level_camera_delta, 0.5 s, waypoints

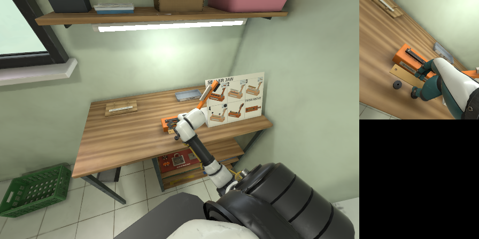R 23 572 466, -1 100 4, -29 -4 96, 24, tips 15 27 124, 24 66 126, 6 66 125, -10 43 56, -22 41 51. Base. Head -34 45. Camera 1449, 1 73 68, 100 -2 0

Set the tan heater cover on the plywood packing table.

R503526494500500500486t501510498i499494498m500496499r499500501l501499501 B500500500 E501500
